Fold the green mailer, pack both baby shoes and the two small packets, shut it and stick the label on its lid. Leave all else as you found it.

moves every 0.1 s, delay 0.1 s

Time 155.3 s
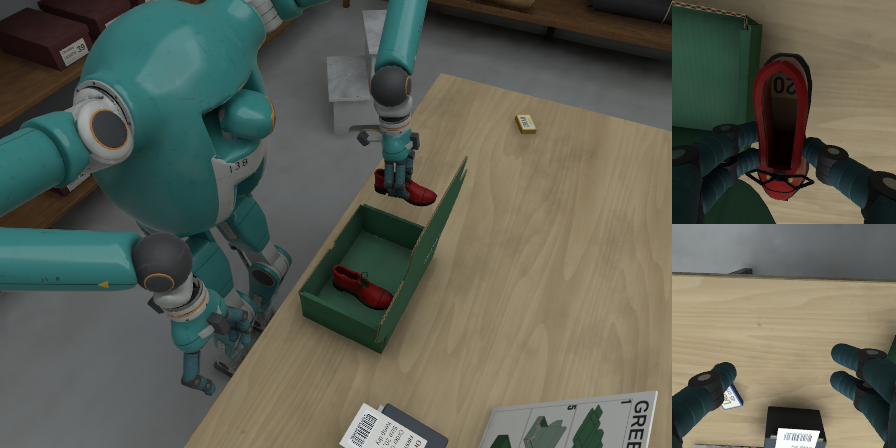C550 R453677332515599493538500593072t500455646i512543647m488543647e371604331 L529685430519598492540500592027t500521645i512478646m488476647e528597499

L477500453499505500500e489504455
L476501454500505500500e486504455
L478500457500504500500e485506459
L486500473
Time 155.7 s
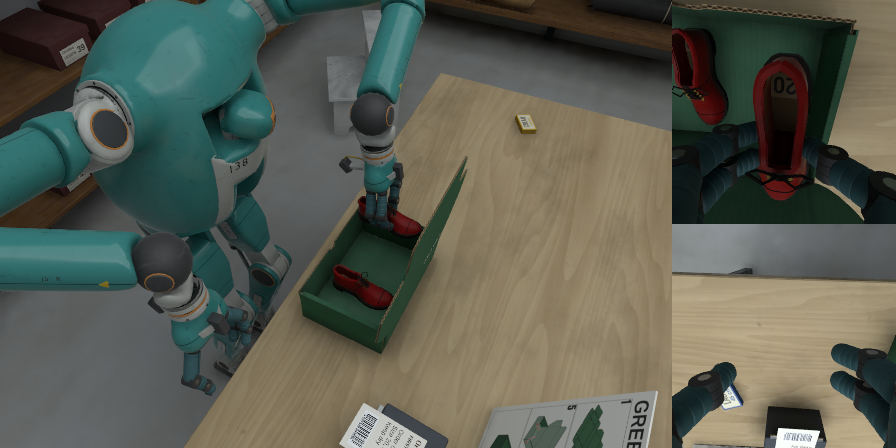C550 R453677332515599493538500593072t500455646i512543647m488543647e371604331 L519685409518598491546500589027t500521645i512478646m488476647e523599479

L495499491499501500500
hold
L501500501
hold
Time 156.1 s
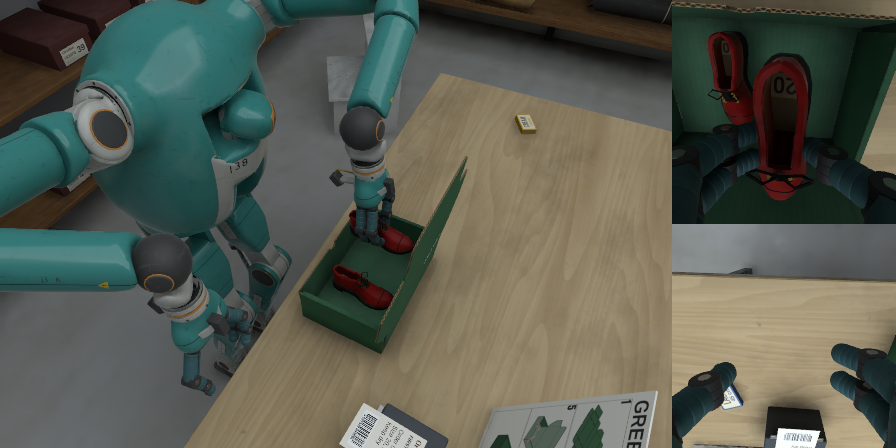C550 R453677332516599493537500593072t500455646i512543647m488543647e371604331 L517685405518598490547500588027t500521645i512478646m488476647e523600477

hold
hold
L500500500
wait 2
L500519499
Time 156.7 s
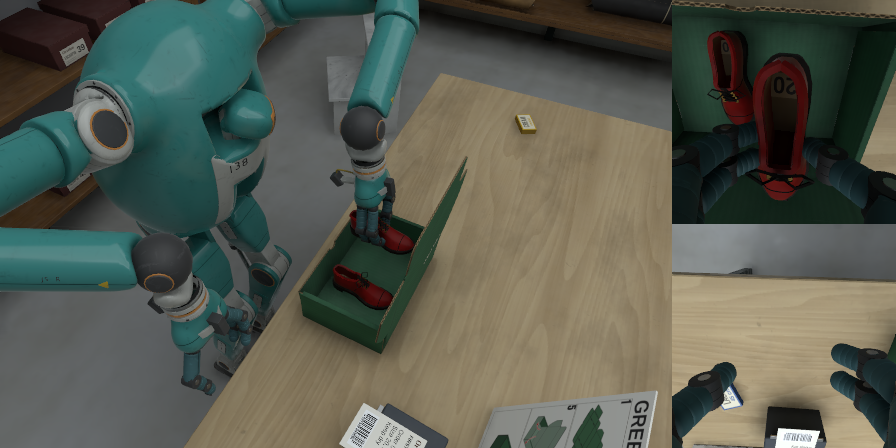C550 R453677332516599494537500593072t500455646i512543647m488543647e371604331 L517685405518598490547500588027t500521645i512478646m488476647e523600477

L500537499
L500544500
L500539500e500521491
L500534501
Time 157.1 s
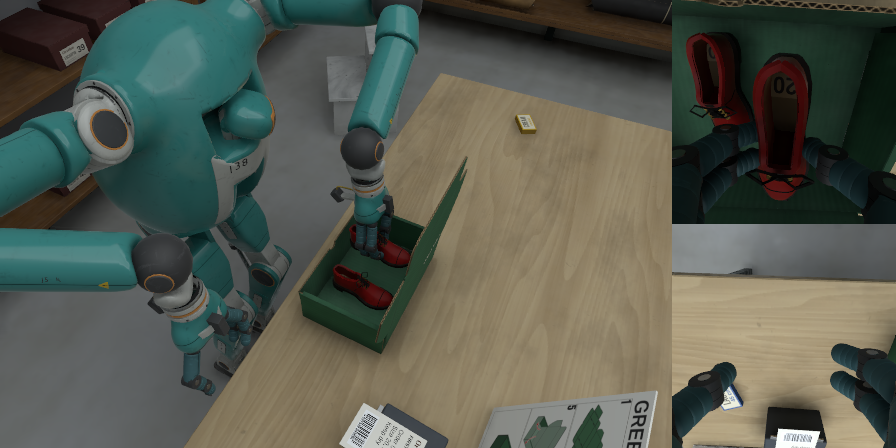C550 R453677332515599494538500593072t500455646i512543647m488543647e371604332 L518700404518598490547500588027t500521645i512478646m488476647e523610473

L500528500
L500523500
L500517500
L500508500
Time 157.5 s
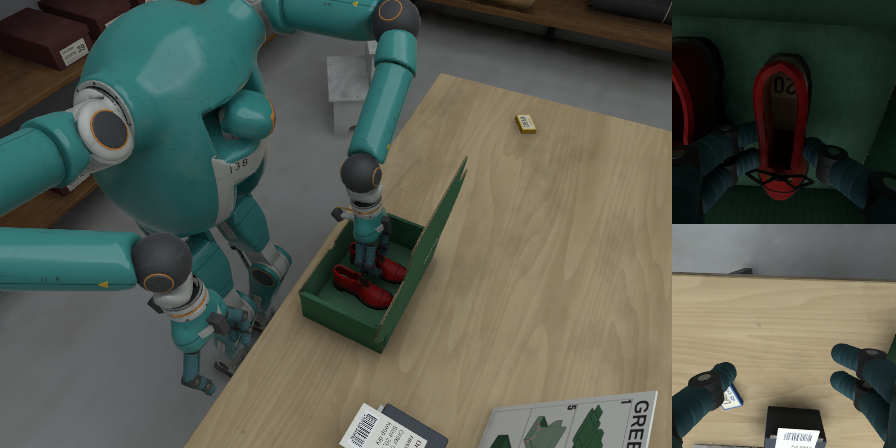C550 R453677332516599493537500593072t500455646i512543647m488543647e371604332 L518712405518598490547500588027t500521645i512478646m488476647e523617471

hold
hold
hold
L500503501t500491497i500506498m500509497
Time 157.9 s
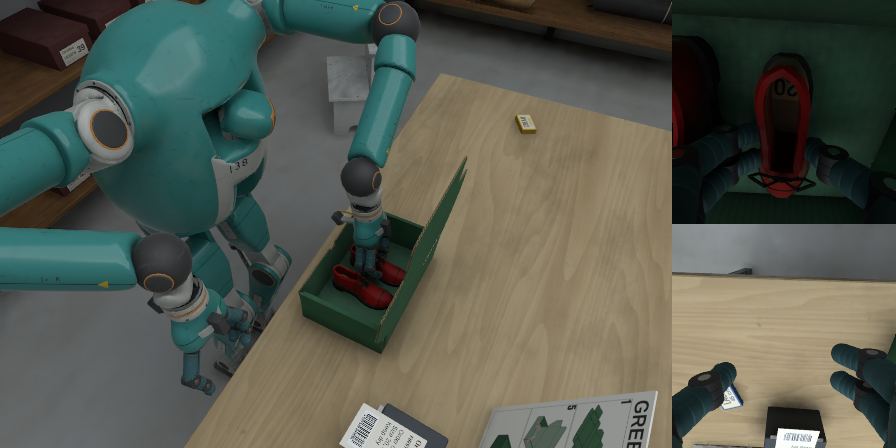C550 R453677332516599494537500593072t500455646i512543647m488543647e371604331 L518712404518598490547500588027t500522645i512479646m488477646e523617472

Lt500497499i500502499m500503499
Lt500501500i500499500m500499500
Lt500502500i500497501m500497500
Lt500502500i500496501m500496500
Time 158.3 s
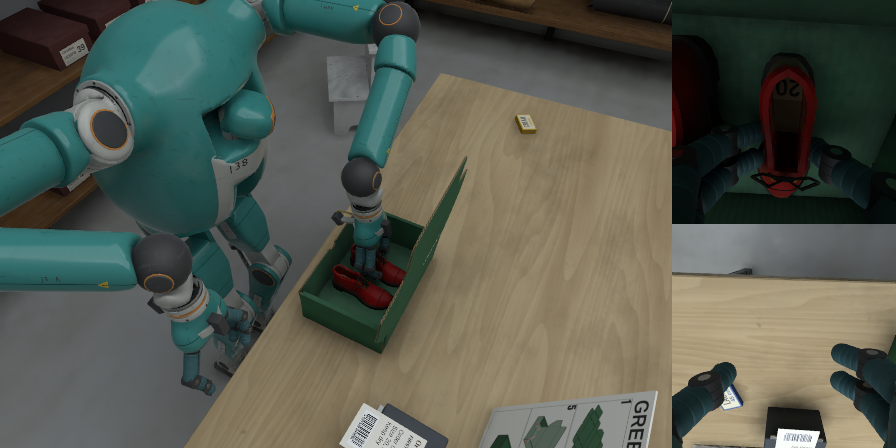C550 R453677332515599494537500593072t500455646i512543647m488543647e371604331 L518713404518598490547501588031t500525645i512478645m488476646e524617472

Lt500503500i500494501m500496500
Lt500508500i500489501m500493500
Lt500507500i500488502m500495501
Li500489501m500497500
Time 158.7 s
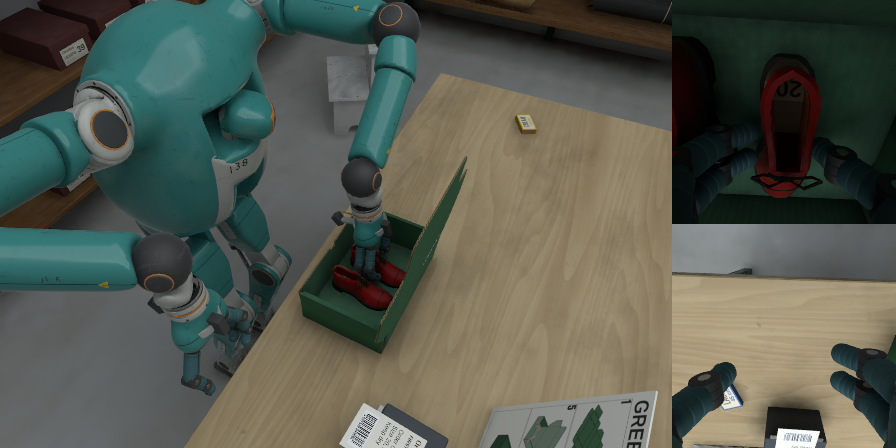C550 R453677332515599494537500593072t500455646i512543647m488543647e371604332 L518713405518598490547500588044t500531646i512470646m488470646e523617472

Lt500501500i500496500
L499498500i500501500
L499489500
L499477501500499500500i500503500
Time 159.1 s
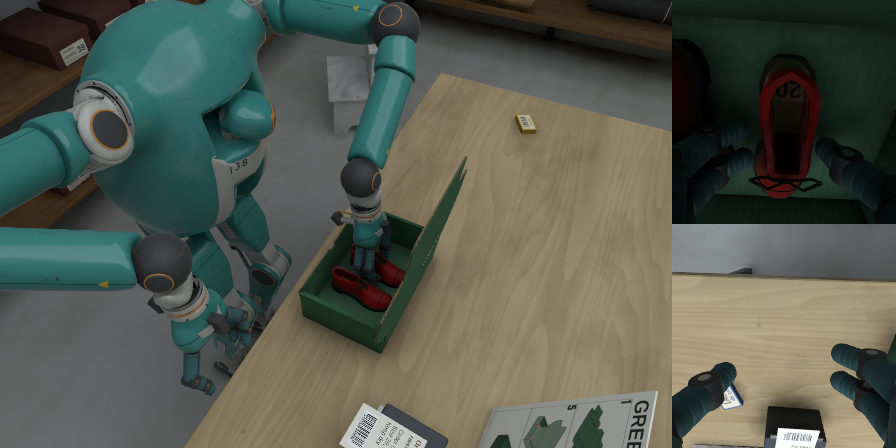C550 R453677332516599494537500593072t500455646i512543647m488543647e371604332 L517711405518598490547500588047t500532646i512467647m488469646e523616472

L498465502e499475506
L496458503e498469507
L491455505
L486457511
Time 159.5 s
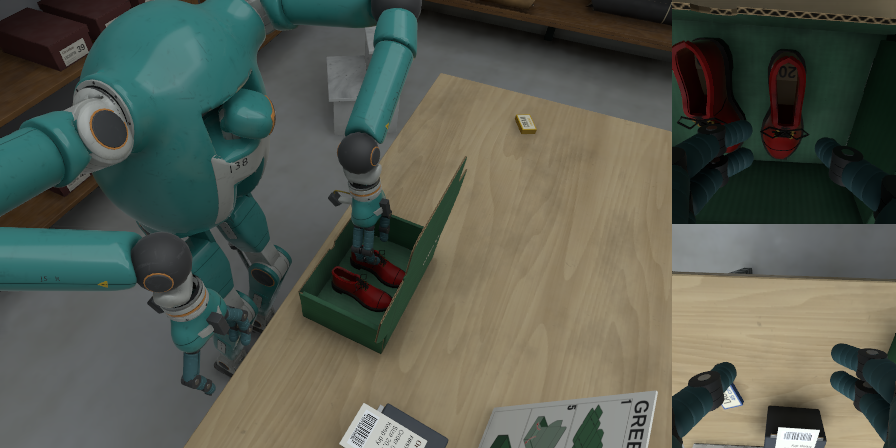C550 R453677332515599494538500593072t500455646i512543647m488543647e371604331 L515694406518598490547500588047t500532646i512468647m488469646e523604475

L491466523500498500500
L500479536500496501500
L510492544500494502500e511487539
L517499546500493502500
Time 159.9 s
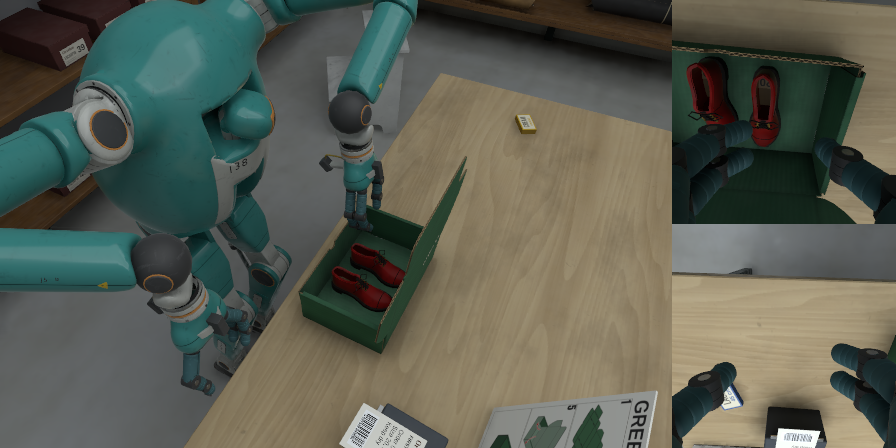C550 R453677332516599494537500593072t500455646i512543647m488543647e371604332 L513684420518598490542501591047t500532646i512468647m488469646e525595489

L520502547501492503500
L520502547500492503500
L520503548500492502500e504499550
L520502548500493502500e500498549
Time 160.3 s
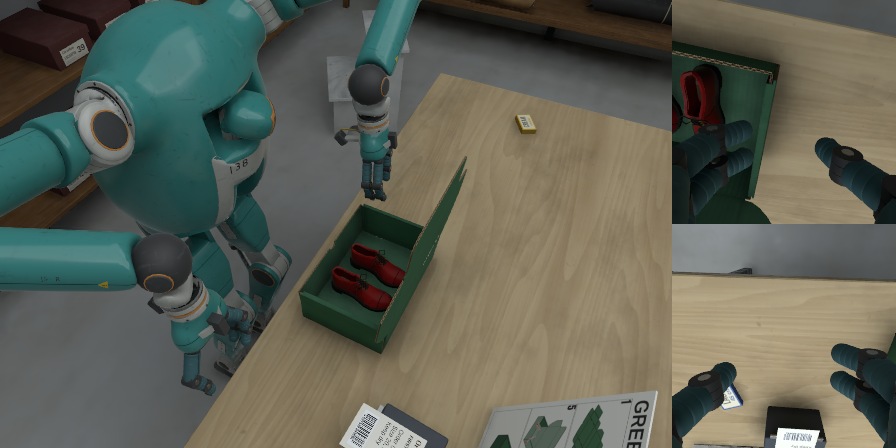C550 R453677332516599494537500593072t500455646i512543647m488543647e371604332 L521685441515599492531503595047t500532646i512468647m488469646e528595511

L520502547501493502500
L520504547501492502500
L521501547500492502500
L519502548500492502500
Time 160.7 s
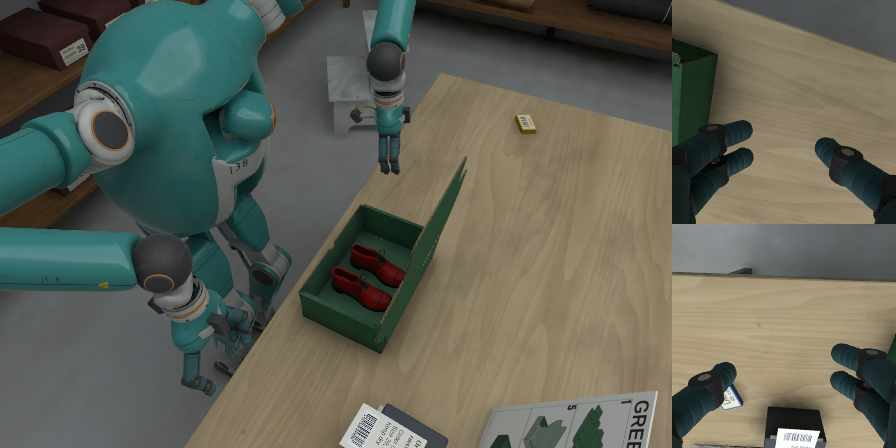C550 R453677332516599494537500593072t500455646i512543647m488543647e371604332 L529686462513599493520504598047t500532646i512468647m488469646e525596533

L519502548501493502500e484502546
L520502547501493502500e482503543
L520502546500492502500e480505540
L520503547501492502500e479507539
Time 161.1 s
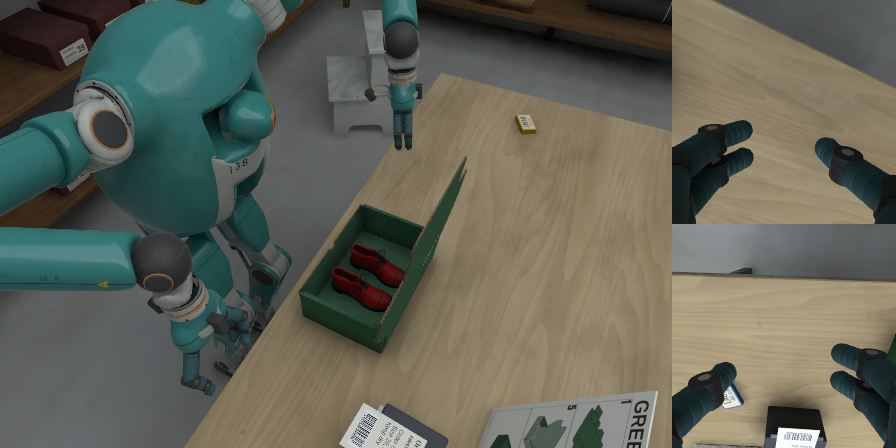C550 R453677332515599494537500593072t500455646i512543647m488543647e371604332 L536687483510599494508505600047t500532646i512468647m488469646e516598553

L520501548500492501500e476505536
L519503548501492502500
L520502547501493502500
L520502547501493502500
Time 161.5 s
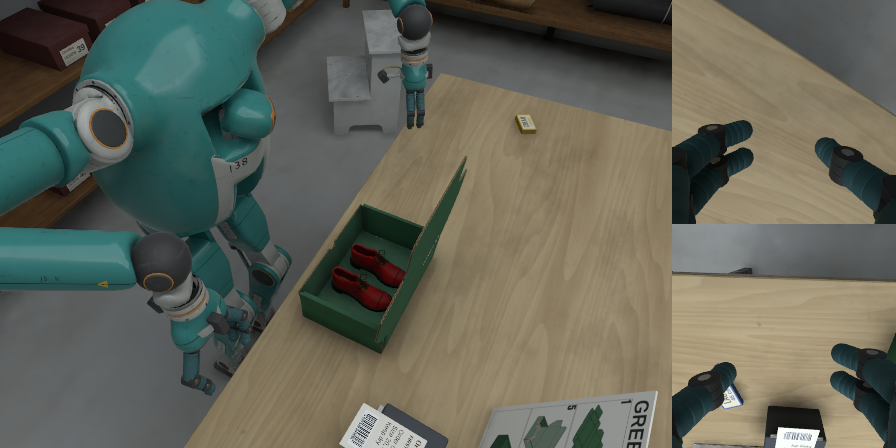C550 R453677332516599494538500593072t500455646i512543647m488543647e371604331 L544688505508600496496505600047t500532646i512468647m488469646e505600566

L520501547501492501500
L520502547500492501500
L520502547500493501500
L520502547501493502500
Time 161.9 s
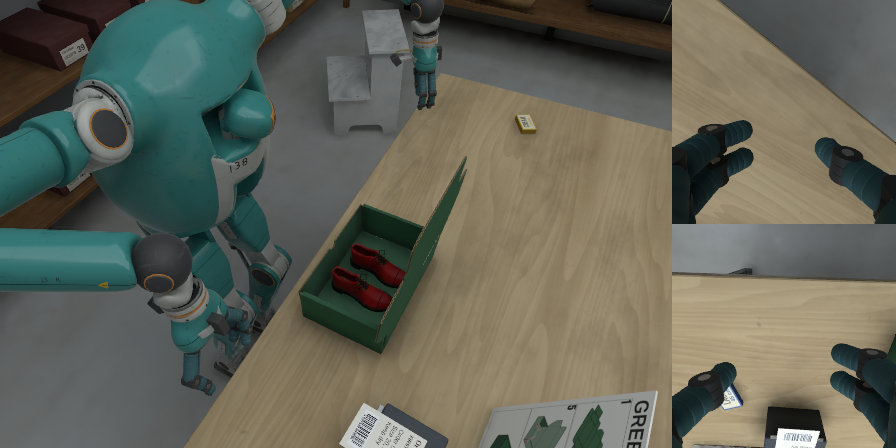C550 R453677332516599494537500593072t500455646i512543647m488543647e371604331 L551688526506600496485505599047t500532646i512468647m488469646e497602574

L519502546501492502500
L519502547501492501500
L520502547501492501500
L520502547501492502500
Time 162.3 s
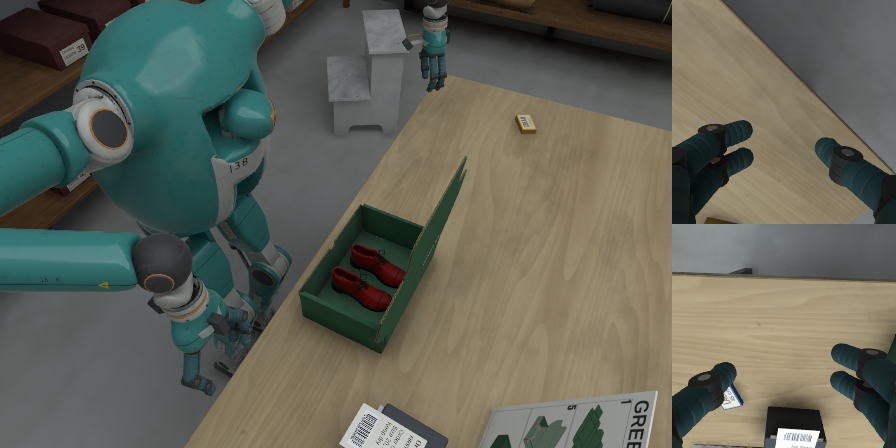C550 R453677332516599494537500593072t500455646i512543647m488543647e371604331 L559689547504600498473503596047t500532646i512468647m488469646e494603576

L520502547501493502500
L520502547501493501500
L520502546501492501500
L519502547501492501500
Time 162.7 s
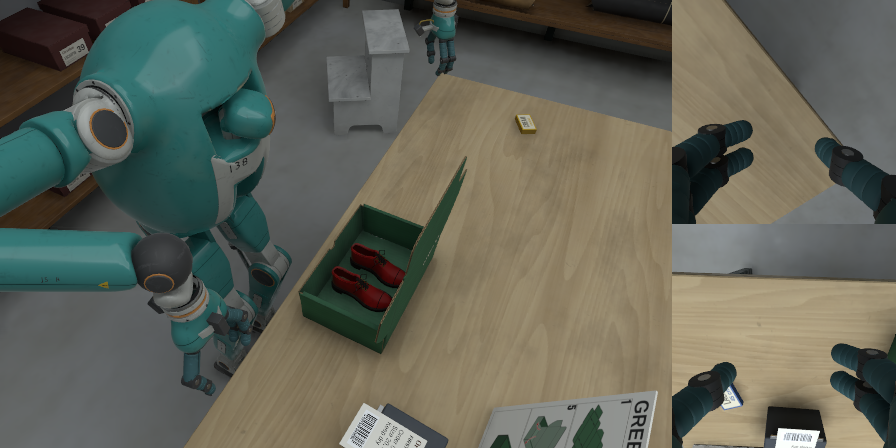C550 R453677332516599494537500593072t500455646i512543647m488543647e371604331 L566690568501600499462502593047t500532646i512468647m488469646e497604575

L520503547501493501500
L519502543501493501500
L512501526e514505489
Re501500500 L504500509
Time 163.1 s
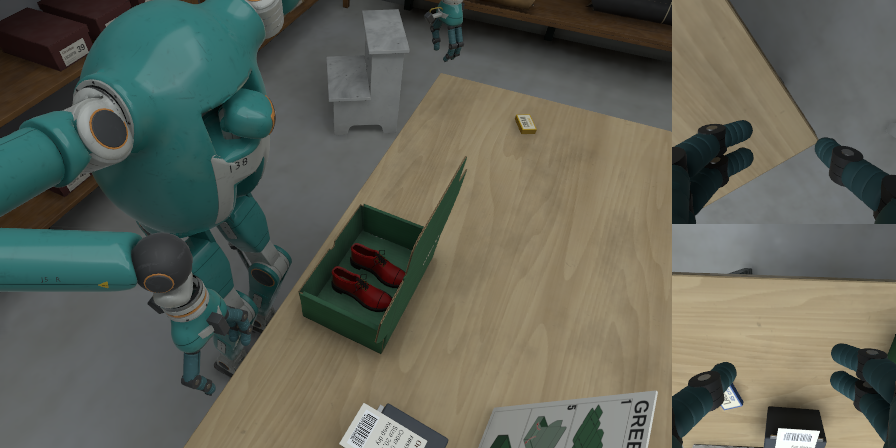C550 R453677332516599494537500593072t500455646i512543647m488543647e371605331 L573691585499600499454500589047t500532646i512468647m488469646e505608570

L501499501501499499500
hold
hold
hold
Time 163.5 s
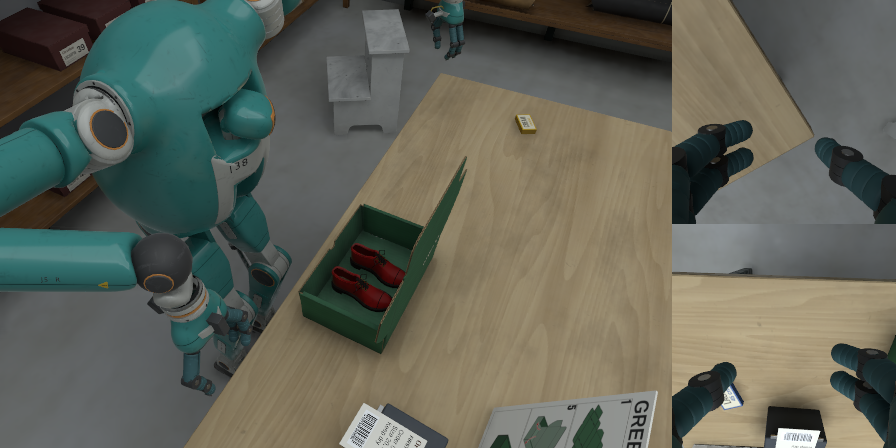C550 R453677332516599493537500593072t500455646i512543647m488543647e371604331 L573691586500600500453500588047t500532646i512468647m488469646e504607570

hold
L499501500
L499501501
hold
hold
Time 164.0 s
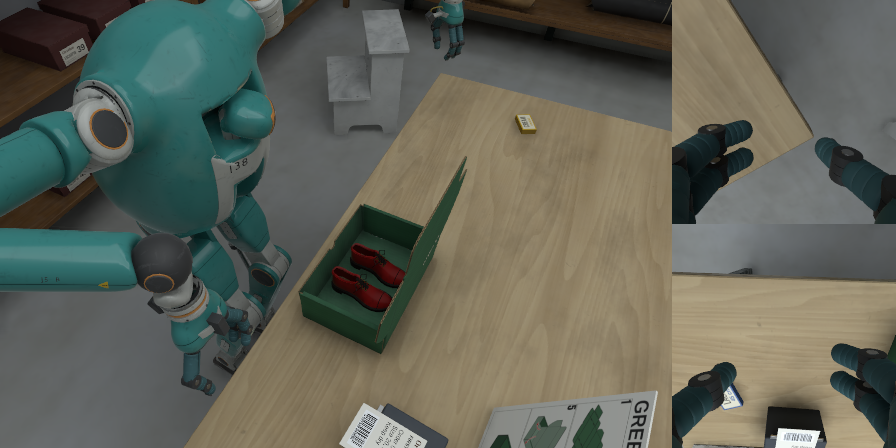C550 R453677332516599493537500593072t500455646i512543647m488543647e371604331 L573691586500600500453500588047t500532646i512468647m488469646e504607570

hold
B500501496
B501506485
B502513469
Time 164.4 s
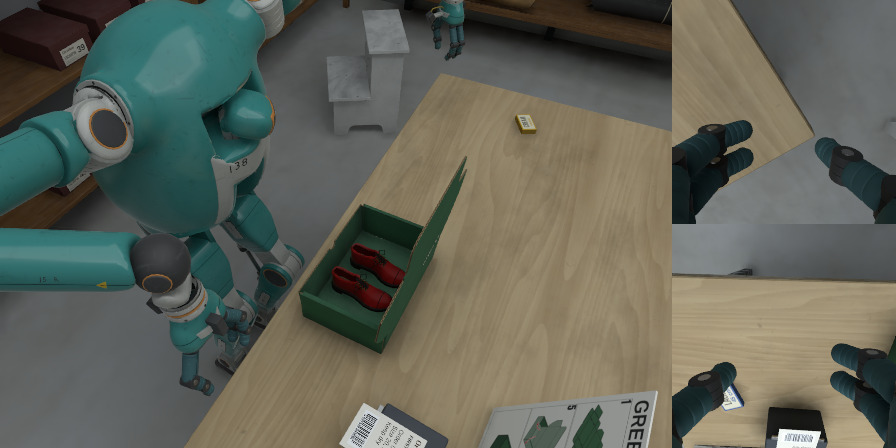C550 R451677332516599493539500592072t500455646i512543647m488543647e369604333 L575691584500600500455500589047t500532646i512468647m488469646e507607569

B503519454
B504524442
B504527435
B505528431
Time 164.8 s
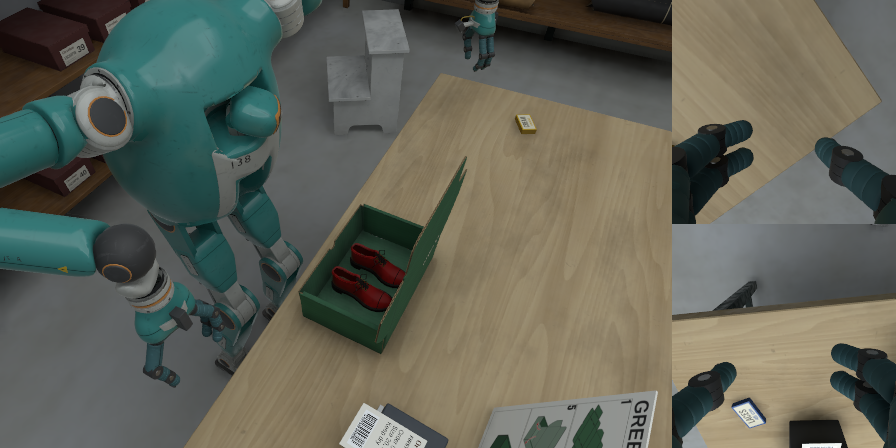C550 R436677336514599491554500584072t500455646i512543647m488543647e355604351 L599691564500600500470500595047t500532646i512468647m488469646e529607561

B505527432
B505525438
B504521448
B502516461
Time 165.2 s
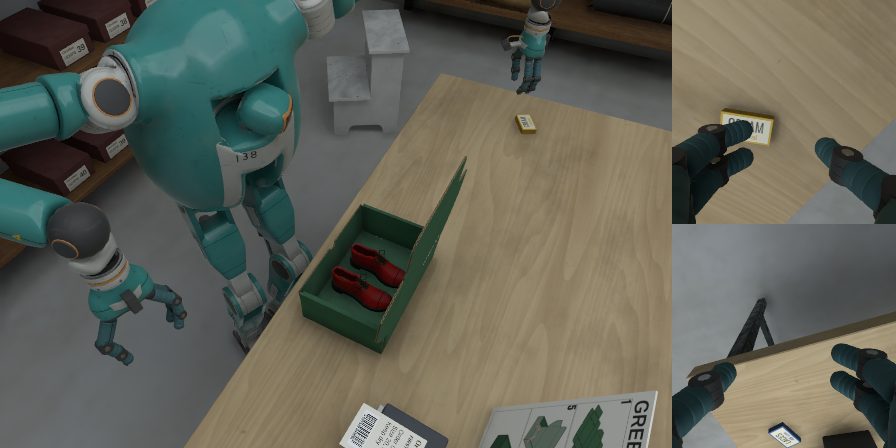C550 R419677344512599488569500573072t500455646i512543647m488543647e342604373 L623691536500600500489500599047t500532646i512468647m488469646e553608546

B501509476
hold
hold
hold
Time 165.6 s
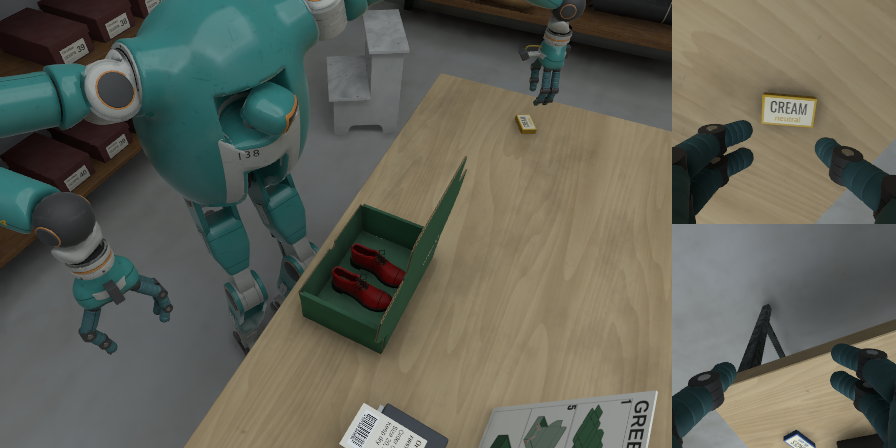C550 R415677346512599488572500570072t500455646i512543647m488543647e340604378 L627691530500600500493500600047t500532646i512468647m488469646e558607542

hold
hold
hold
hold
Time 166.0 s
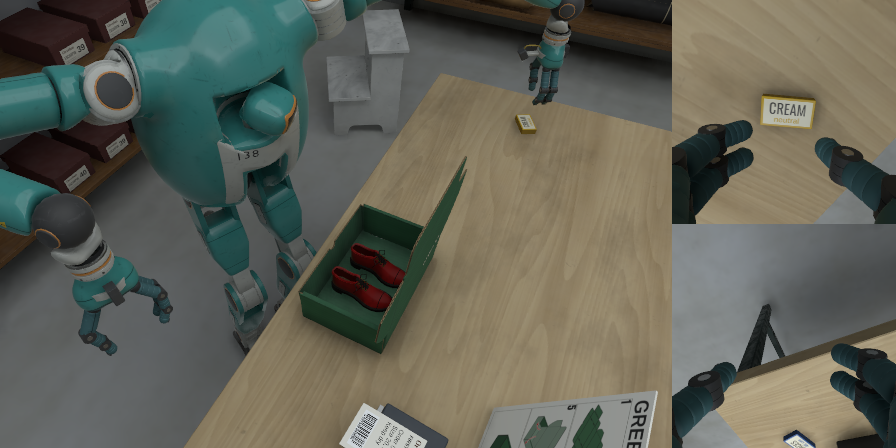C550 R415677346512599488572500570072t500455646i512543647m488543647e340604378 L627691530500600500493500600047t500532646i512468647m488469646e558607542

L500521501500501500500t500502500i500499500m500498500
L501542503500502500500t500510500i500490500m500490500
L502548503500502500500t500518500i500482500m500481500
L503542503t500517500i500483500
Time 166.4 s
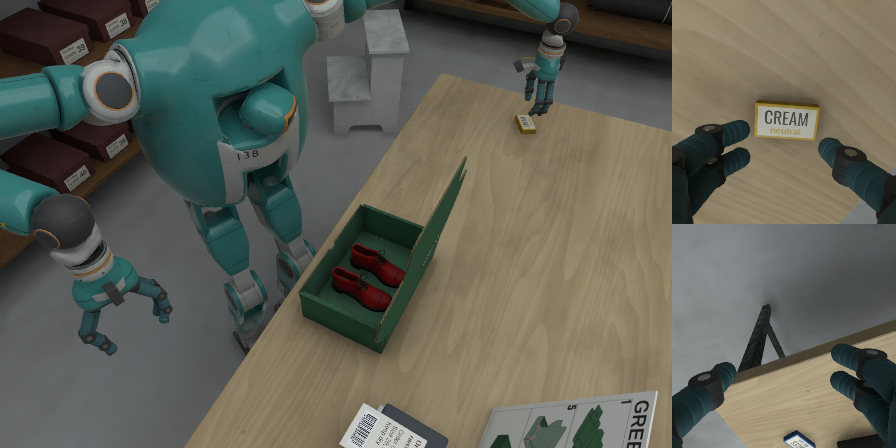C550 R415677345512599488572500570072t500455646i512543647m488543647e340604378 L627705531500600500495500600064t500541646i512460647m488461647e561614538

L501536503500501500500
L500528502500502500500
L500516501t500501500
hold
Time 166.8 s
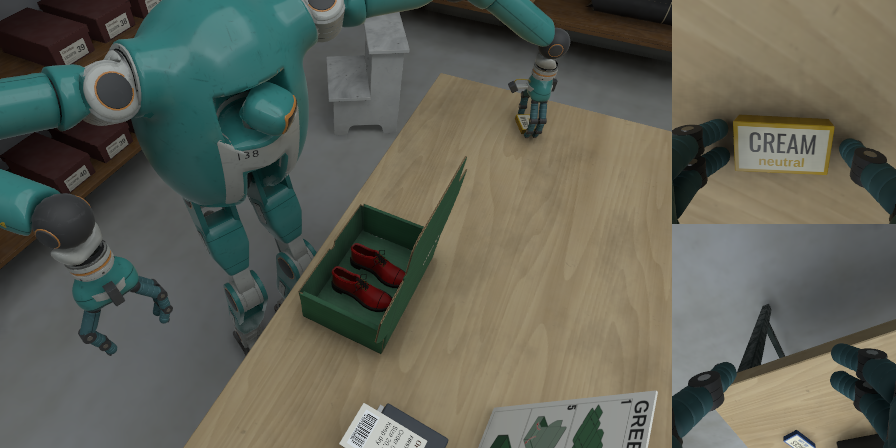C550 R415677345512599488572500570072t500455646i512543647m488543647e340604378 L628716531500600499497501600085t500551646i512450646m488450646e563621535

L500505500
hold
Lt500495500i500505501m500505501
Lt500494500m500506501
Li500506500
hold
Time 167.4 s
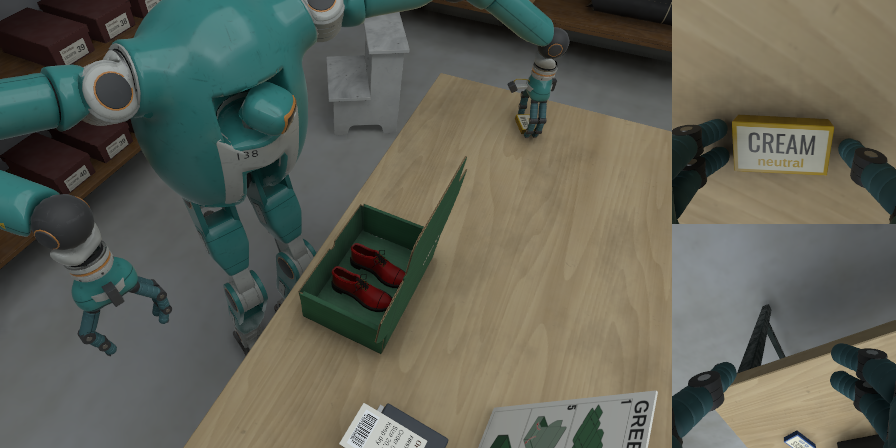C550 R415677345512599488572500570072t500455646i512543647m488543647e340604378 L628716531501600499497501600082t500549645i512450647m488451646e563621535

Li500505500m500505500
Li500506500
Lt500501500m500501500
hold
Li500506500
Lt500501500
hold
Li500506501
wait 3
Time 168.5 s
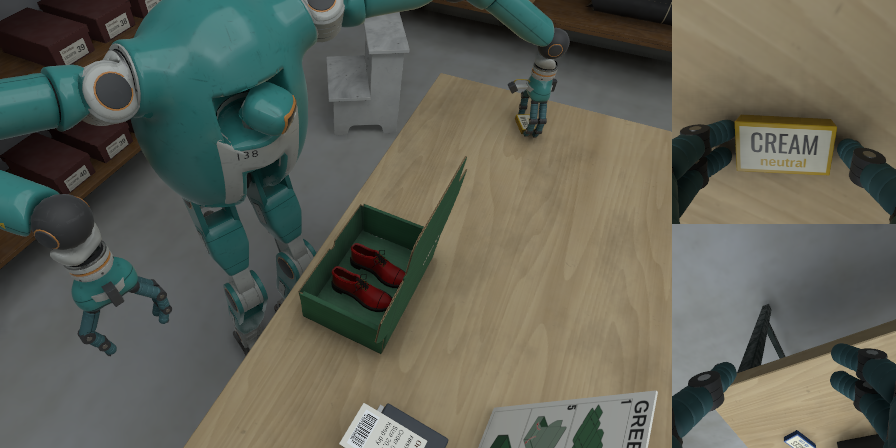C550 R415677345512599488572500570072t500455646i512543647m488543647e340604378 L628716531500600499497501600078t500549645i512457646m488452646e563621535

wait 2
Lt500498500i500501500m500502500
Lt500494500i500504500m500505500
Lt500490500i500507500m500507500
Lt500489500i500509500m500509500
Lt500490500i500510500m500508500
L500502501t500491500i500510500m500508500
L500490501t500491499i500511499m500507500
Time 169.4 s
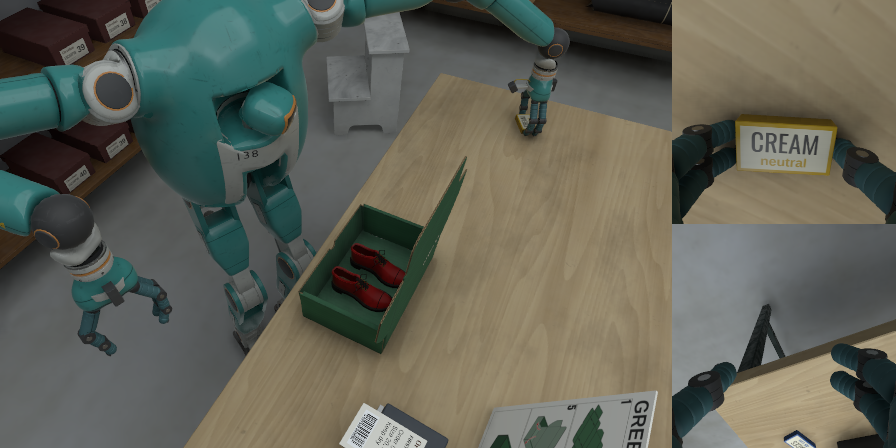C550 R415677345512599488572500570072t500455646i512543647m488543647e340604378 L628716531501600500497501600067t500543645i512459646m488458646e563621535

L500474501t500491499i500511499
L500458499
L499450499
L497449498500499500500
